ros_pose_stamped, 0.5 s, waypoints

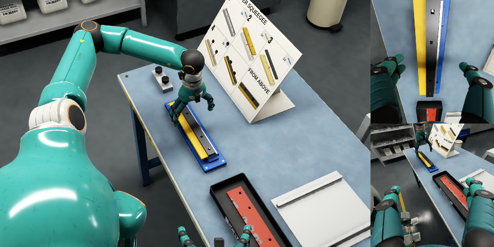R 335 -46 242, 24 86 -45, 96 -26 2, 126, tips 0 -75 146, 12 74 147, -12 74 147. L 404 440 87, 3 3 -100, 98 20 4, 111, tips 0 65 146, 12 -64 147, -12 -64 147. Base. Camera 178 -421 1120, 14 62 -77, 98 -22 1
right_pose: {position: {x: 0.3352, y: -0.0463, z: 0.2422}, orientation: {x: -0.674, y: -0.521, z: -0.420, w: 0.313}}
right_gripper: {position: 0.1261}
right_thumb: {thumb_x: 0.0000, thumb_y: -0.0749, thumb_z: 0.1456}
right_index: {index_x: 0.0115, index_y: 0.0736, index_z: 0.1467}
right_middle: {middle_x: -0.0115, middle_y: 0.0736, middle_z: 0.1467}
left_pose: {position: {x: 0.4037, y: 0.4395, z: 0.0866}, orientation: {x: 0.631, y: 0.775, z: 0.020, w: 0.005}}
left_gripper: {position: 0.1112}
left_thumb: {thumb_x: 0.0000, thumb_y: 0.0646, thumb_z: 0.1459}
left_index: {index_x: 0.0115, index_y: -0.0637, index_z: 0.1471}
left_middle: {middle_x: -0.0115, middle_y: -0.0637, middle_z: 0.1469}
base: {forward: 0.0000, left: 0.0000, turn_left: 0.000}

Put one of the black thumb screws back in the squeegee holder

right_pose: {position: {x: 0.3348, y: -0.0461, z: 0.2425}, orientation: {x: -0.674, y: -0.521, z: -0.420, w: 0.312}}
left_pose: {position: {x: 0.3778, y: 0.5537, z: 0.1012}, orientation: {x: 0.628, y: 0.778, z: 0.008, w: 0.000}}
left_gripper: {position: 0.0806}
left_thumb: {thumb_x: 0.0000, thumb_y: 0.0524, thumb_z: 0.1460}
left_index: {index_x: 0.0115, index_y: -0.0435, index_z: 0.1470}
left_middle: {middle_x: -0.0115, middle_y: -0.0432, middle_z: 0.1469}
